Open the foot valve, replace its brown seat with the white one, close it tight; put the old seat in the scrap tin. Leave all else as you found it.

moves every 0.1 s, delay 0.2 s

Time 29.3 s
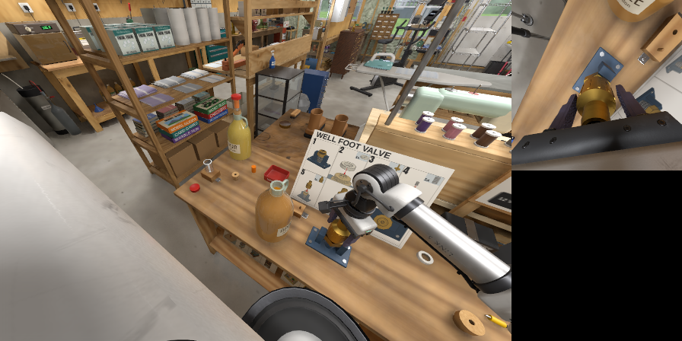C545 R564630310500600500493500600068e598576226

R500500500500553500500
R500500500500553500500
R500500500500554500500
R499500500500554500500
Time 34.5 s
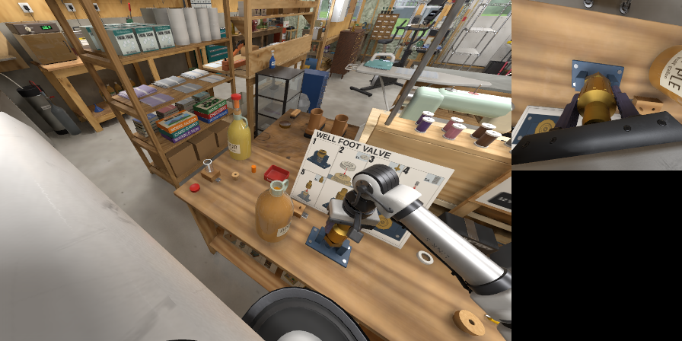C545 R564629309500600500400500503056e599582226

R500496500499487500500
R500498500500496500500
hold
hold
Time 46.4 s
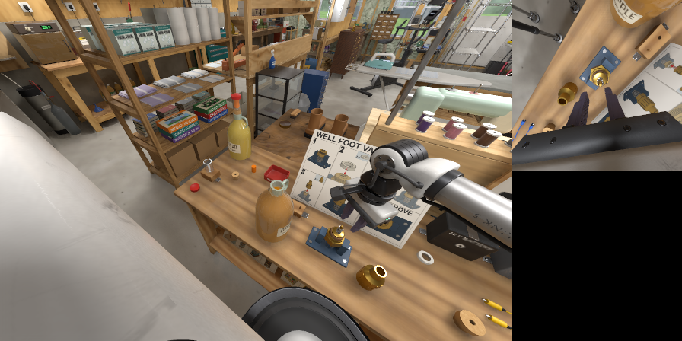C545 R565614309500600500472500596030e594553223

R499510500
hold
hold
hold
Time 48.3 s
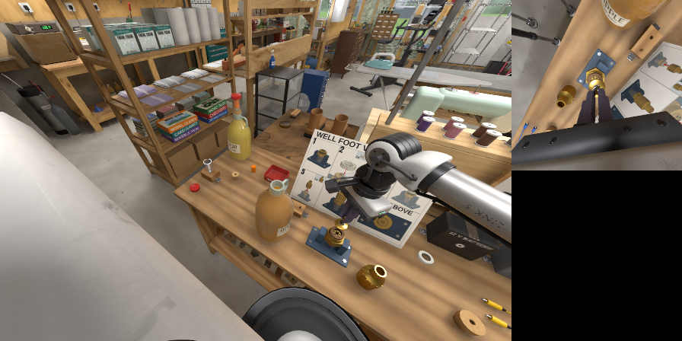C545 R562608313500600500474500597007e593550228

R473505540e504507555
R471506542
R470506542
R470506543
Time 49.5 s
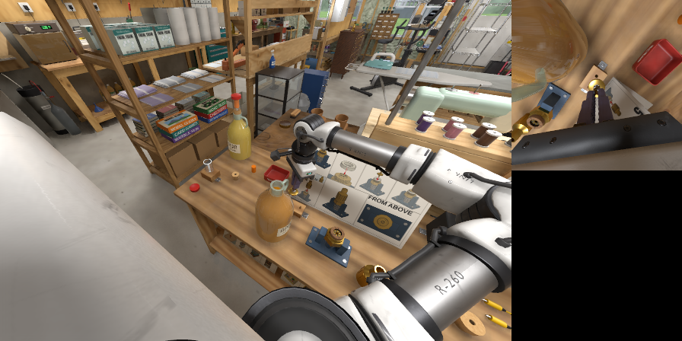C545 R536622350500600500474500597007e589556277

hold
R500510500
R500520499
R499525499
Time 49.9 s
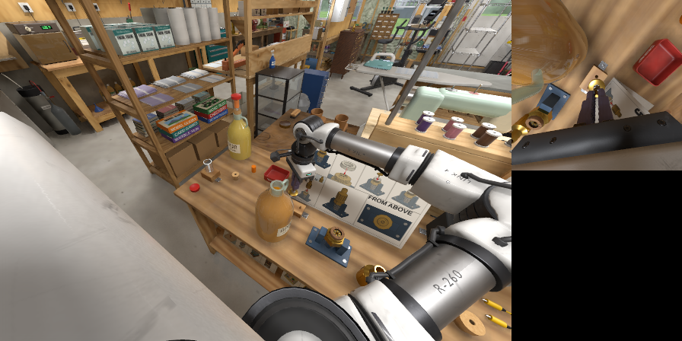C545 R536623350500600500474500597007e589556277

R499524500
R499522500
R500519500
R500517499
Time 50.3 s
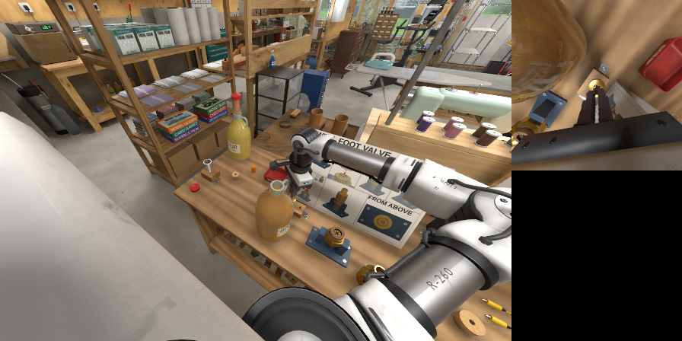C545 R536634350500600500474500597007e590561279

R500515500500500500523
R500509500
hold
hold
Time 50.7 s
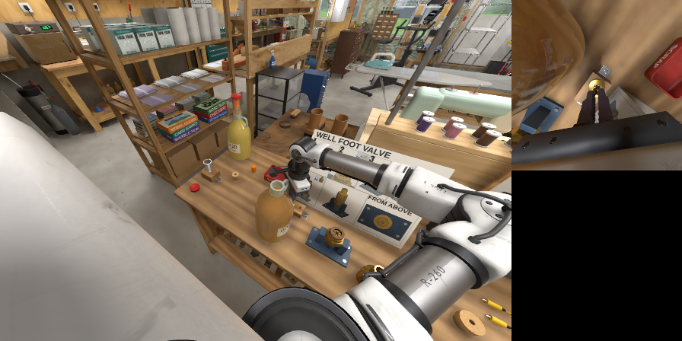C545 R536639350500600500474500597007e590564279

hold
hold
hold
hold
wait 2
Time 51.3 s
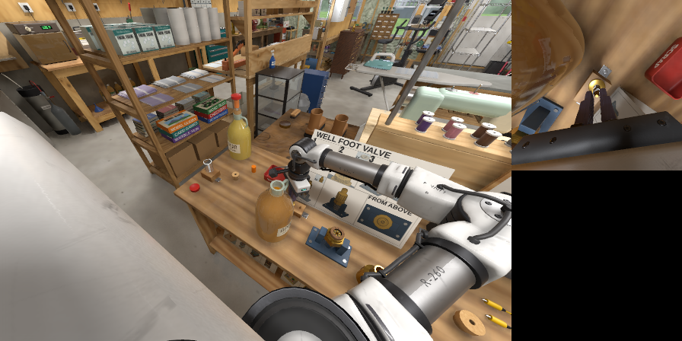C545 R536640350500600500474500597027e590564279

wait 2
R500490500
R501478500
R503468498
R508465495500500500530
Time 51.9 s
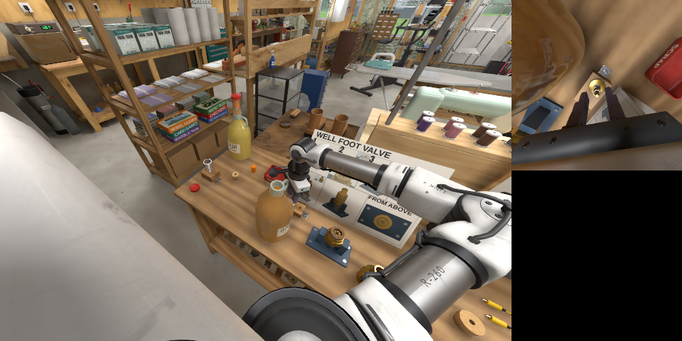C545 R536637350500600500474500597030e590562279

R521474487
R533485478
R537492467
R535494458
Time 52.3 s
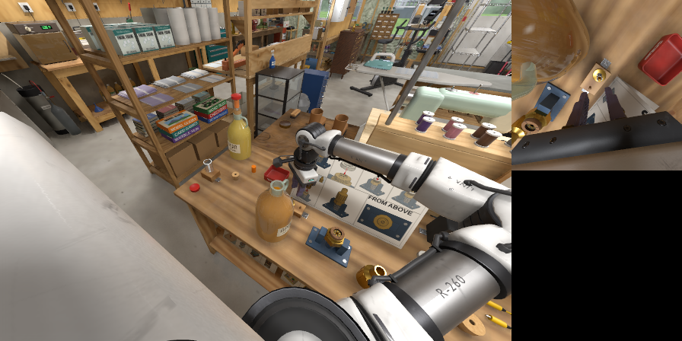C545 R542625346500600500474500597040e593557268

R531495452500500500500
R528495450
R524496450
R520499453
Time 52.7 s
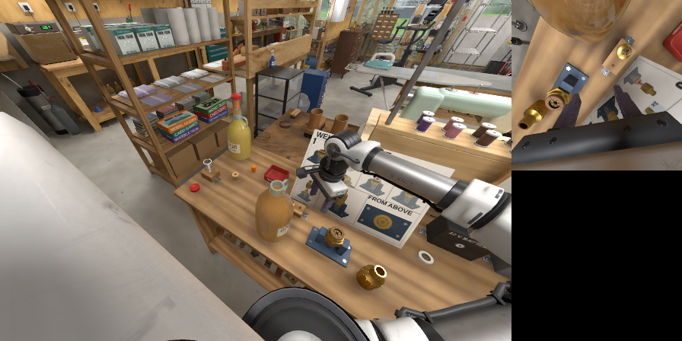C545 R556622328500600500474500597060e597556243

R514510465
R508521480
R503524492
R501520498
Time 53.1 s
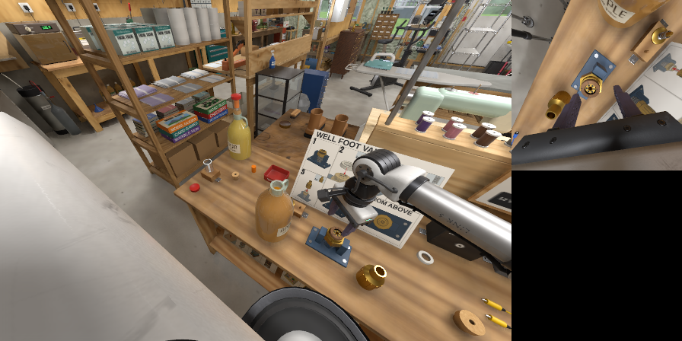C545 R564624311500600500474500597060e596559226

R500511500
R500504500
hold
hold
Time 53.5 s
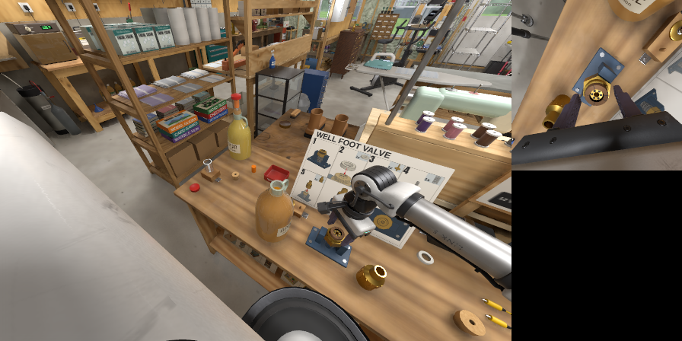C545 R564631309500600500474500597060e596561226

R500500500500500500460
R500500500500500500460
R500500500500500500460
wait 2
R500500500500500500460
R500500500500500500490
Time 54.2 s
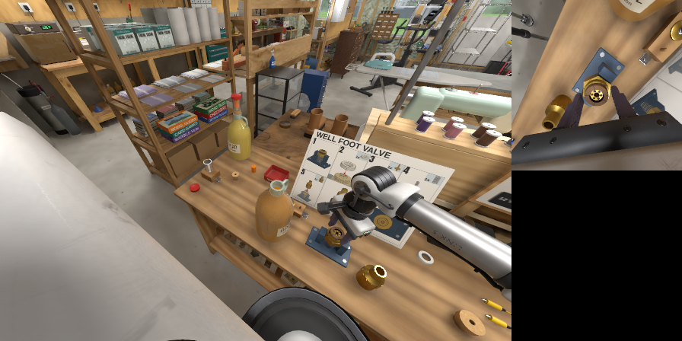C545 R564631309500600500474500597040e596561226

R500500500500500500490
R500500500500500500490
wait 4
R500490500
R499481502
R496480511
R493484522500499500500
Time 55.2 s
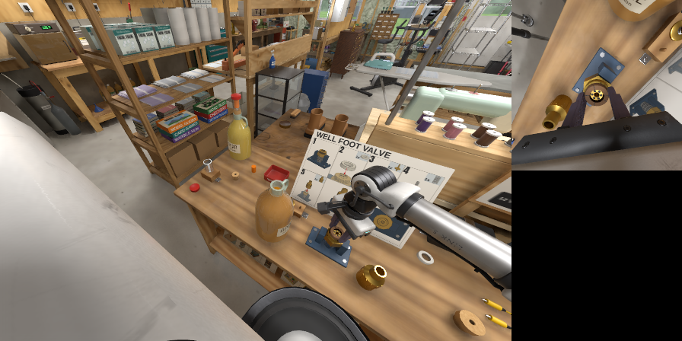C545 R564628310500600500474500597040e596559225

R489491536
R485498546500499500500
R482501551500498500500
R482502552
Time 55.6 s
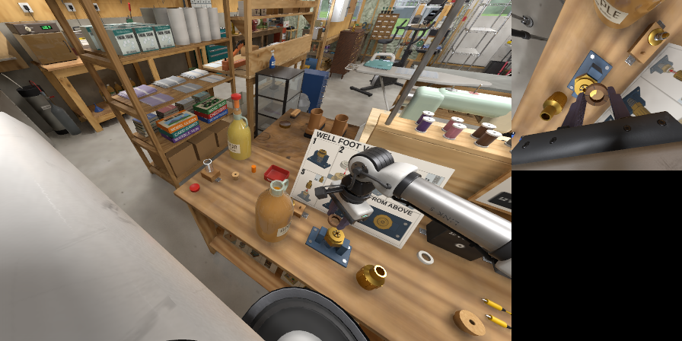C545 R560623321500600500473500596040e597557242

R481502551501499500500
R480502551501499500500
R479502551501498500500
R478502550
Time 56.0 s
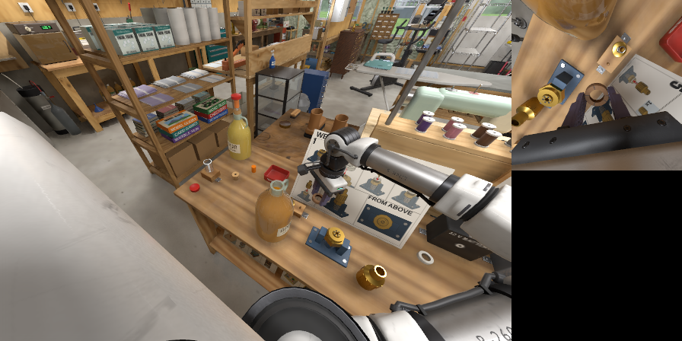C545 R552624343500600499471501596040e594558266

R476502549500498500500
R475502549
R473502548501498500500
R473502547
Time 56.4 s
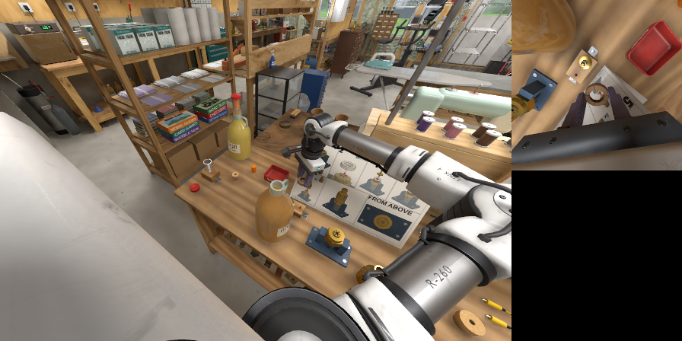C545 R543624364500600499469501595040e585560288

R473504547501499500500
R474510545501499500500
R479522536501498500500
R485532525
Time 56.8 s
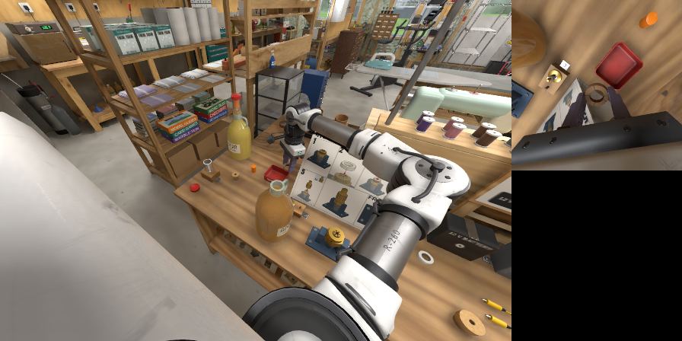C545 R531625384500600499467501594040e571564306

R493533513
R498526505
R500514501
R500505500500500500500
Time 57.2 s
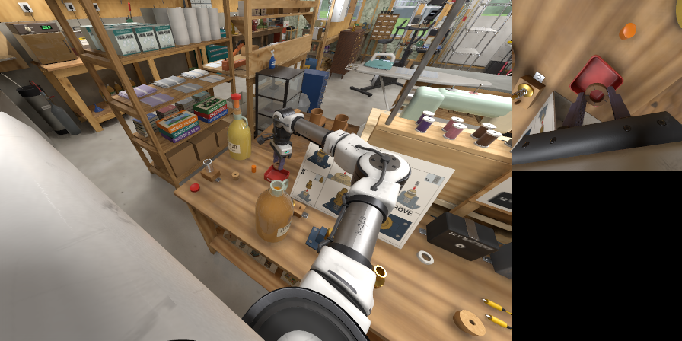C545 R526637393500600500465500594040e566571312

hold
hold
R501508498
R501517496
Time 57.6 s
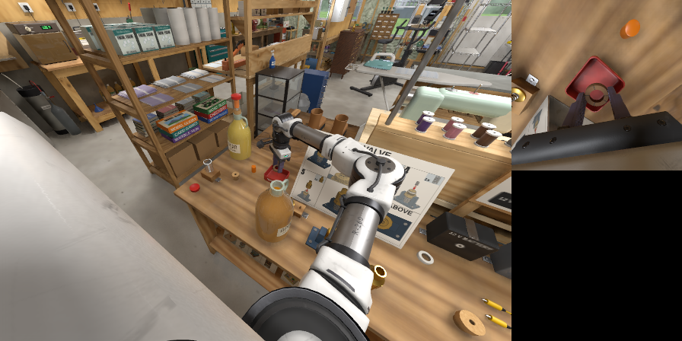C545 R526640393500600500465500594040e566572312

R500525496
R500528498
R500524500
R500515500500500500512
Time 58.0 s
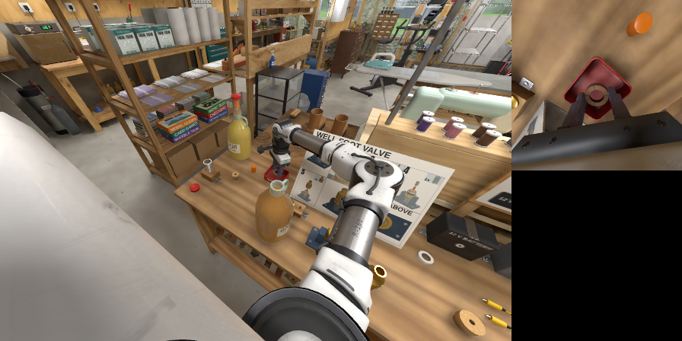C545 R526649392500600500465500594040e567576312

R500507500
R500502500
hold
hold
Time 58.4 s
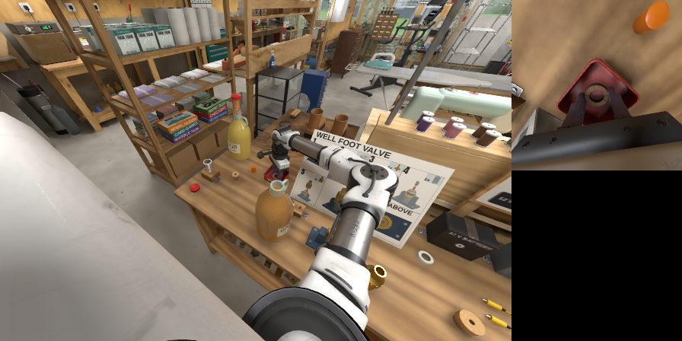C545 R526653392500600500465500594045e566578312

hold
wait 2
R500489500
R500477500
R500461500
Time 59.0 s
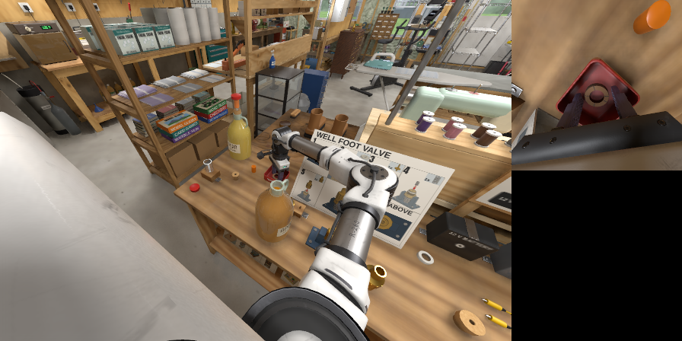C545 R526652392500600500465500594052e566577312

R501452498
R504447490
R508451478500500500510
R513461465
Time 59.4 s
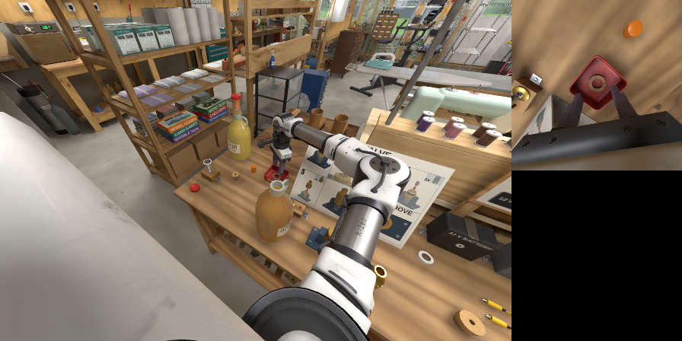C545 R526633390500600500465500594052e568568309

R518471456
R523478452
R527482452
R531487453
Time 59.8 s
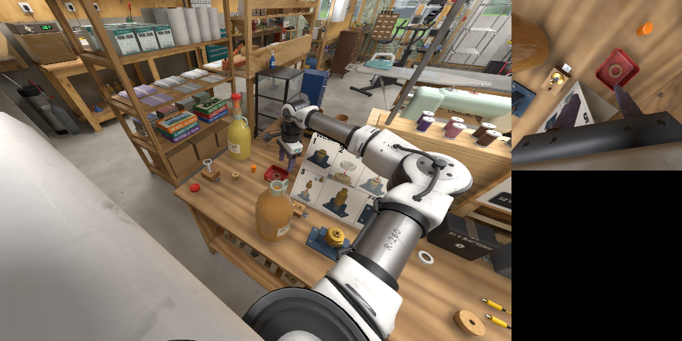C545 R533619373500600501465499594062e580558295

R535491455
R539495458
R542498460
R543499461
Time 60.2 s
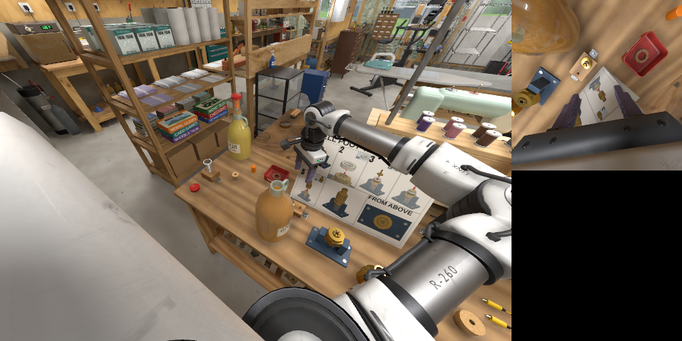C545 R548615354500600501465499594062e590555274

R543499462
R543499462
R544500462
R544500463
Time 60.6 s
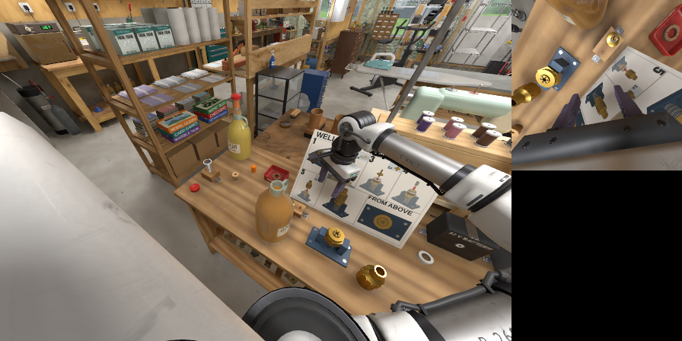C545 R566614338500600500465500594062e596557252

R543500463500500500500
R543499462
R544499462
R544500464
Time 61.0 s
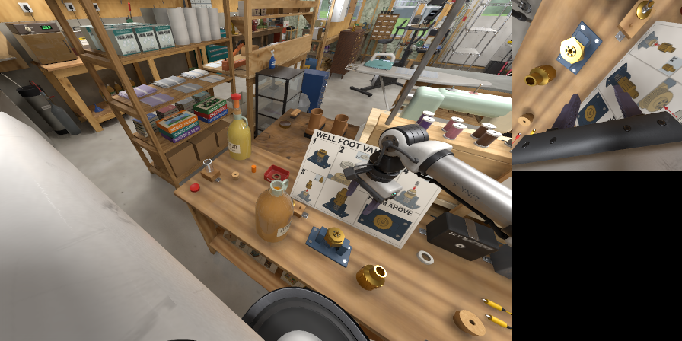C545 R584614322500600500465500594062e597559232

R545502466e493503466
R547505469
R550508473
R551512479
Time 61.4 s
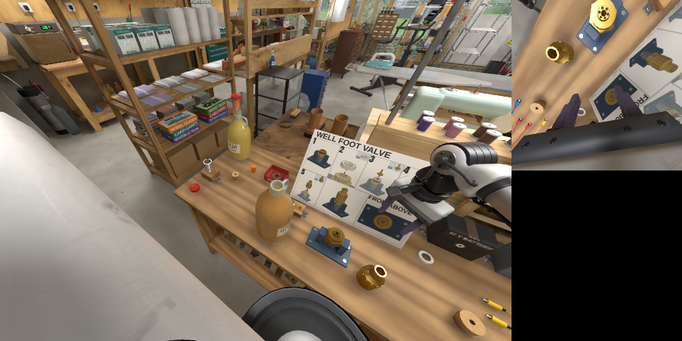C545 R604615307500600500465500594062e594561217

R553515485
R553519490
R552523494
R545532498
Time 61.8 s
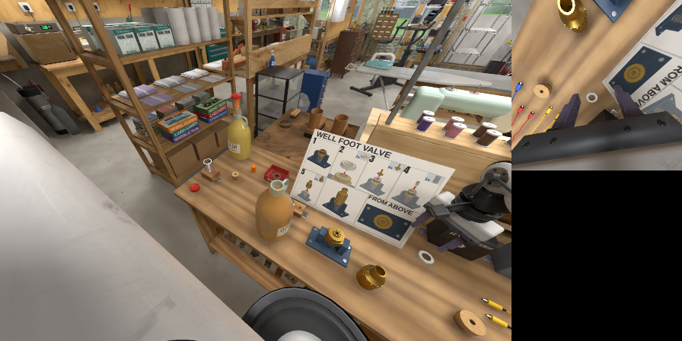C545 R626621300500600500465500594062e595566215

R536541500
R522549501
R510551501
R502542502501500500500
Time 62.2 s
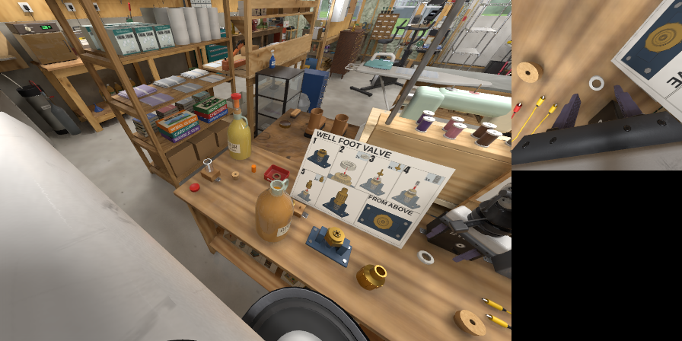C545 R641637298500600499465500594062e597575220

R500529501
R500515500
hold
hold
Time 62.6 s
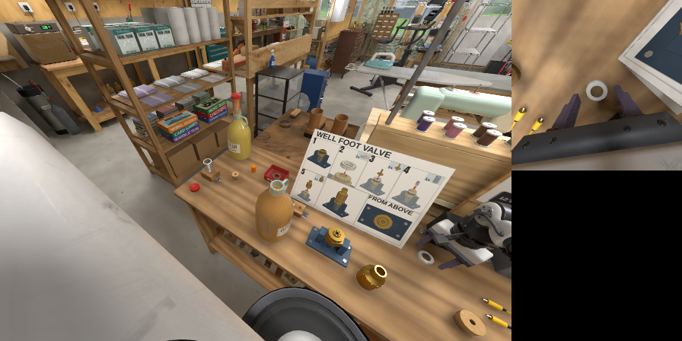C545 R642650299499600500465500594062e597582220

hold
R500500501
R500501501
R500504501
R500506500
R500508500
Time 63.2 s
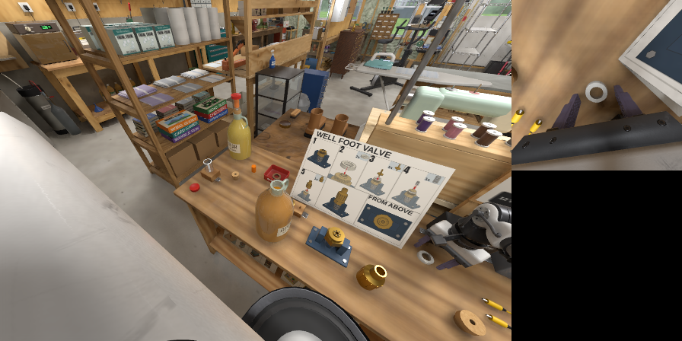C545 R642651299500600500465500594062e598582221

R501507500
R501505501
hold
hold
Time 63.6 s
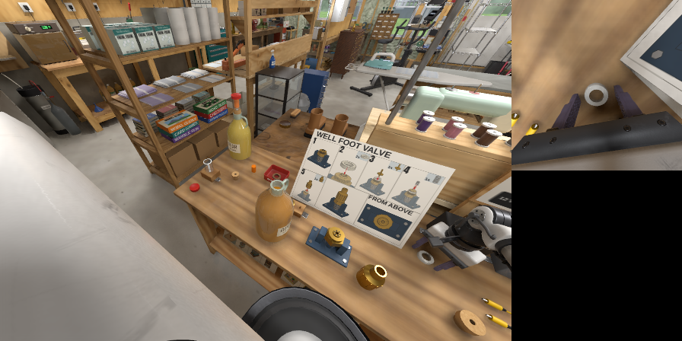C545 R642654299500600500465500594062e598584221

R500500499500500500460
R500500499500500500460
R500500500500500500460
hold
R500500500500500500460
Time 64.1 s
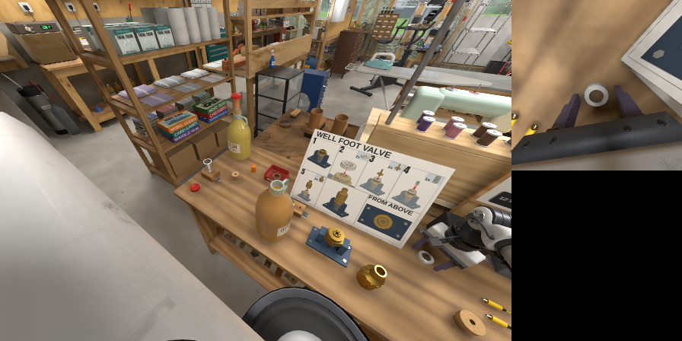C545 R642654299500600500465500594052e598584221

R500500500500500500460
hold
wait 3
R500490500
R500478500
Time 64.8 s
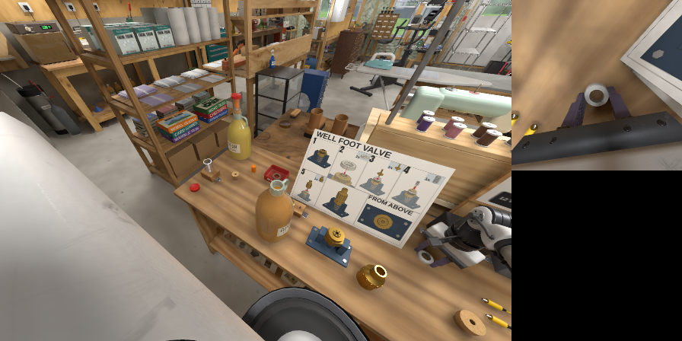C545 R642654299500600500465500594040e598584221

R499463500
R496454500
R485453501
R472459503
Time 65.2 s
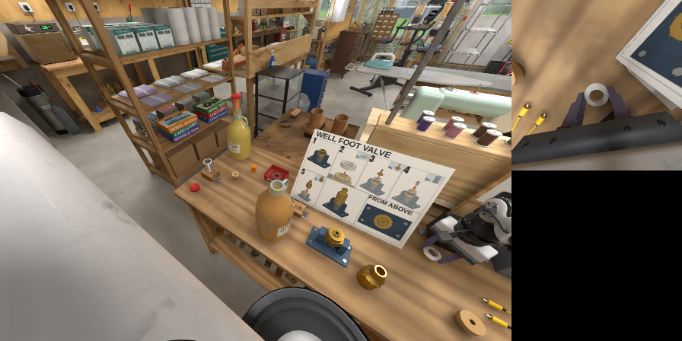C545 R642640299500600500465500594040e597576220

R459472505499500500500
R450484507
R446490507
R445492507
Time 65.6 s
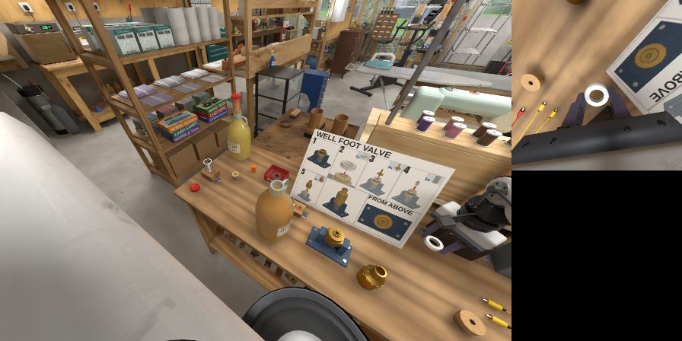C545 R626627301501600500465500594040e595569216

R445492507
R445493507
R445492507500500500500
R445492508
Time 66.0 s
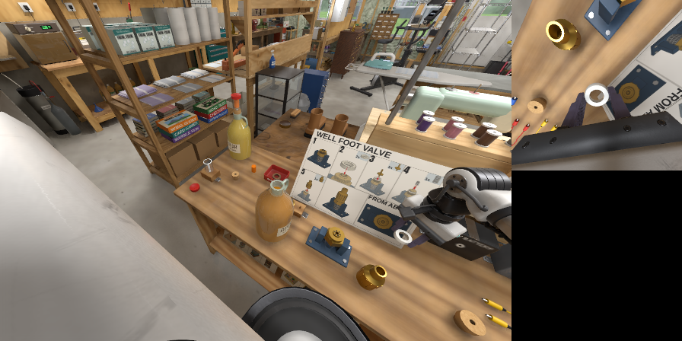C545 R603624304500600500465500594040e594565214

R445492508
R446493508
R448494507
R453498506
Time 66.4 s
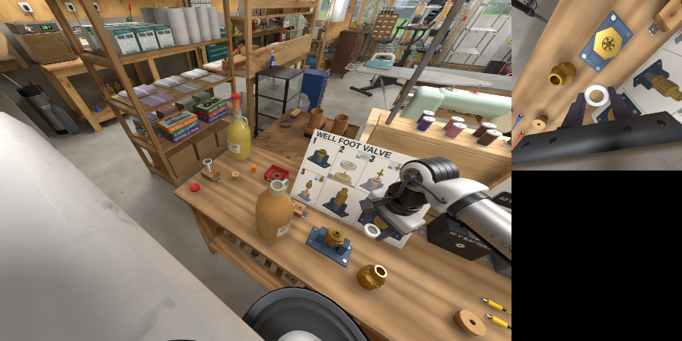C545 R580621307501600500466500594040e594561218

R467509504
R481520503
R492522502
R497518501
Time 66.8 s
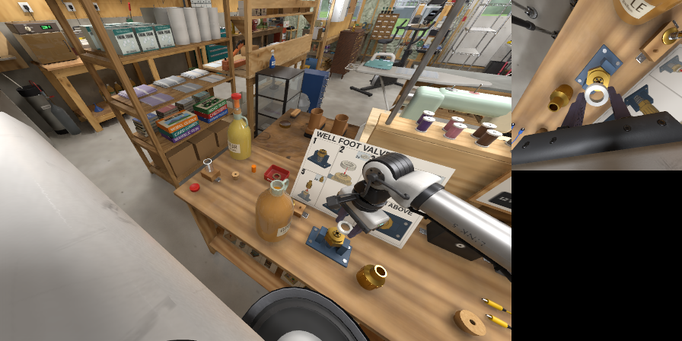C545 R565624309500600500465500594040e596560224

R499510500
hold
hold
hold
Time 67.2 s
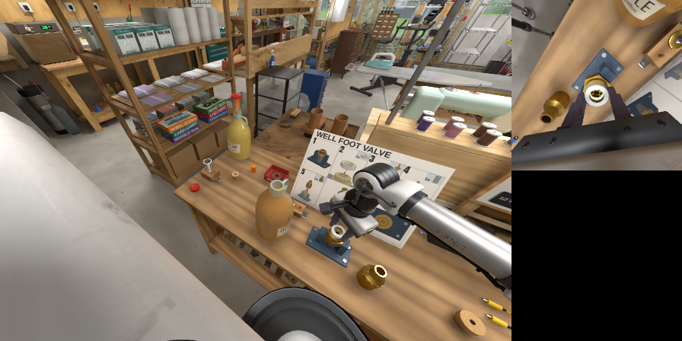C545 R564629309500600500465500594040e597562225

R501502500
R501504500
R501505500
R500505500
R500503500
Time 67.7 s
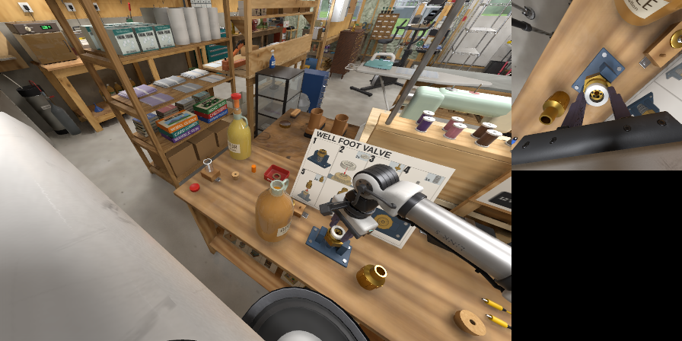C545 R564630309500600500465500594040e597563225

hold
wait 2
R500501500500500500514
hold
hold
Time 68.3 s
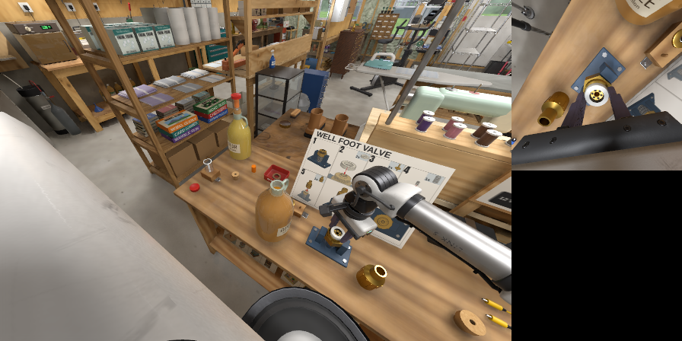C545 R564631309500600500465500594040e597563225

hold
hold
hold
R500491500
R500481502
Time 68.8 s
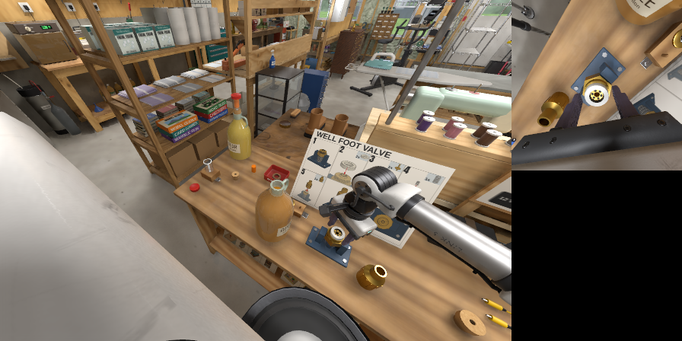C545 R564631309500600500465500594054e597563225

R497475508
R492475517500501500475
R485482531
R479489542500502500500
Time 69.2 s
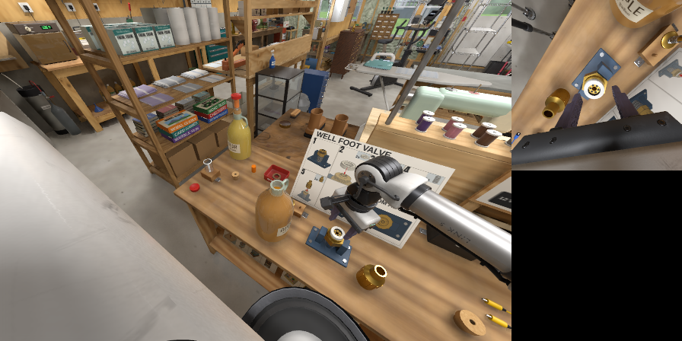C545 R563622313500600500466500594054e596559229

R475493547
R473494547500502500500
R469495544500502500500
R466496541500502500500
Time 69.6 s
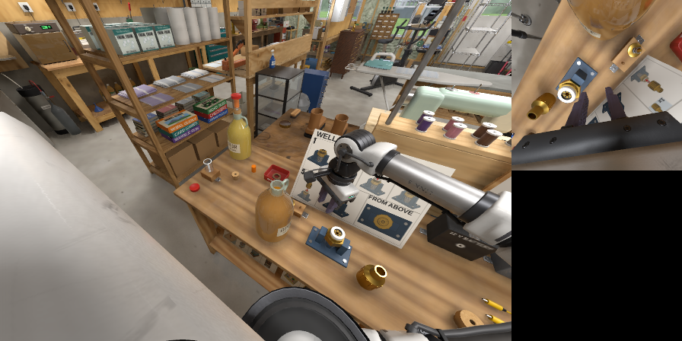C545 R553618332500600500468500595029e596555252

R466499536
R469504530501502500500
R478519520501502500500
R487533510501502500500
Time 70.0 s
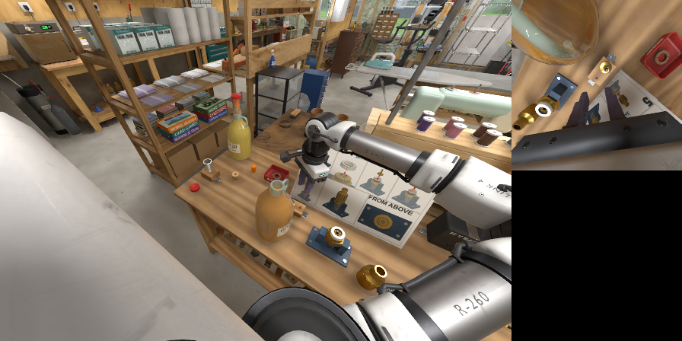C545 R539618347500600499471501596029e590554273

R495541504
R499542501500501500500
R500533500500501500500
R500522500
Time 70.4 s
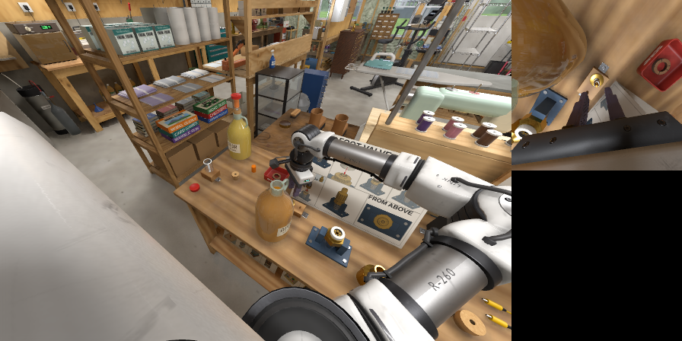C545 R536633350500600500473500596029e590561279

R500510500
R500503500
hold
hold
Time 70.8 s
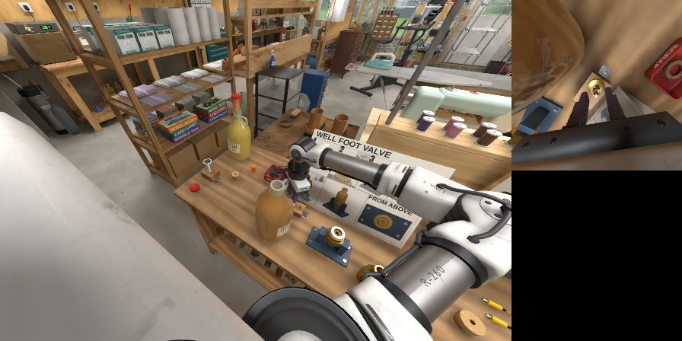C545 R536639350500600500474500596029e590564280

R500500500500500500470
hold
hold
hold
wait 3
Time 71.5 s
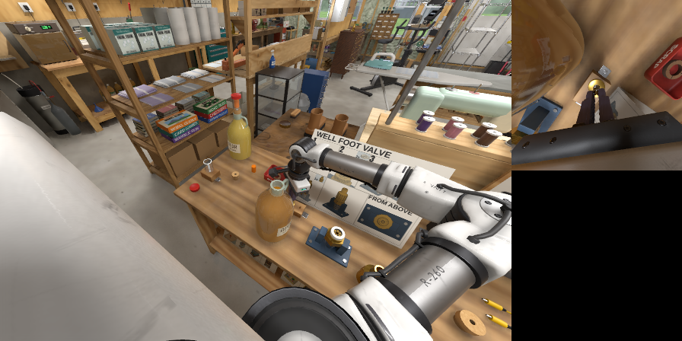C545 R536639350500600500474500596007e590564280

hold
R500490500
R500479499
R501464499
R502454497
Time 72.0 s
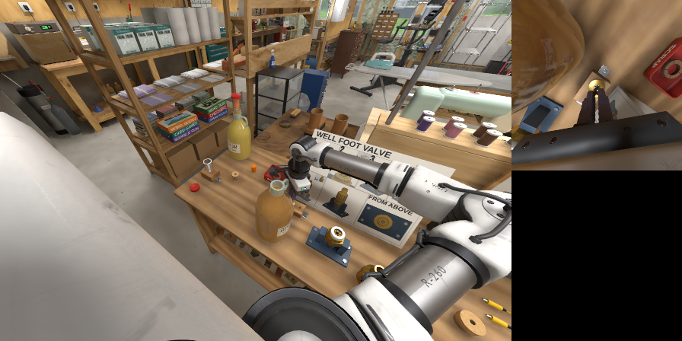C545 R536635350500600500474500596007e590562279

R508450489
R514455479
R522467468
R528479461
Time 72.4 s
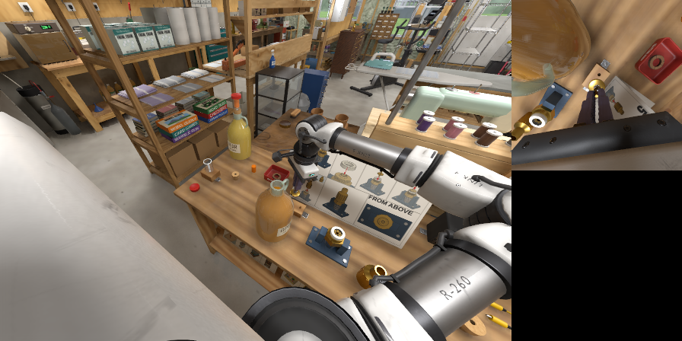C545 R539616345500600500474500596007e591553271

R531487457
R531490456
R532492455
R531493456
